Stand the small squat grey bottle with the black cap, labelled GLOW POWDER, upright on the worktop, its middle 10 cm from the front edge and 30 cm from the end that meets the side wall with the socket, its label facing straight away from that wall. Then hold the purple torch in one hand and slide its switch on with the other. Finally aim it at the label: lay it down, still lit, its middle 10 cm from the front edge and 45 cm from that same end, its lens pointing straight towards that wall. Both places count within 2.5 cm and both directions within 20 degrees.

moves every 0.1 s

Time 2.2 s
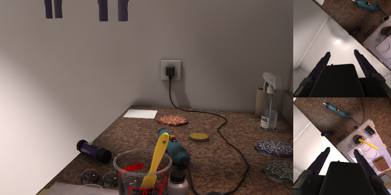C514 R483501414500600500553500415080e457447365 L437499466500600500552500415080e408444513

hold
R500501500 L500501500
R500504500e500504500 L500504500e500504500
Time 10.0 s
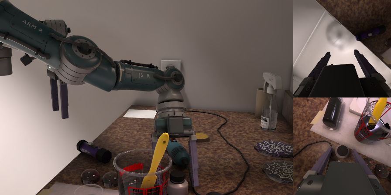C514 R516587399506586450401500488068e465520406 L437567466500600500552500415080e408512513

hold
R500500500500500500460
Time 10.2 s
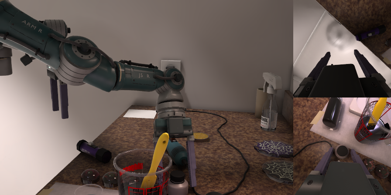C514 R517587399506586450401500488054e465520405 L437567466500600500552500415080e408512513

R500500501500500500460
R500500500500500500460
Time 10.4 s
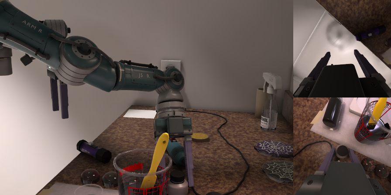C514 R516587399506586450401500488046e465520405 L437567466500600500553500415080e408512513

R500500500500500500490
R500500500500500500490
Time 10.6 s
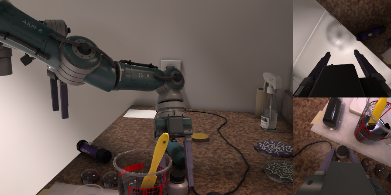C514 R516587399506586450401500488045e465520405 L437567466500600500553500415080e408512513

R500500500500500500490
hold
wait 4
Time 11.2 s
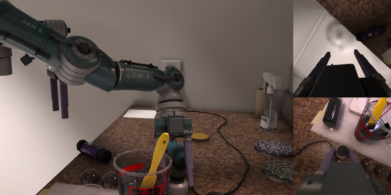C514 R517587399506586450401500488045e465520405 L437567466500600500552500415080e408512513

R500494500500499500500
R500487502500496500500
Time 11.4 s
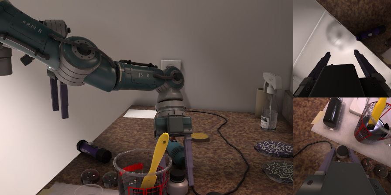C514 R517586399506586450401500487045e465520405 L437567466500600500553500415080e408512513

R500476506500490500500
R499468511500484500500
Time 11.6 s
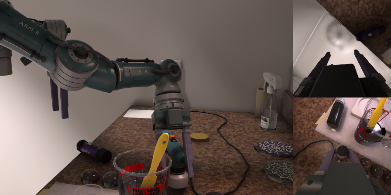C514 R517583400509587451402500482045e464522401 L437567466500600500552500415080e408512513

R497465519500476500500e498503474
R496469528500469501500e499501479
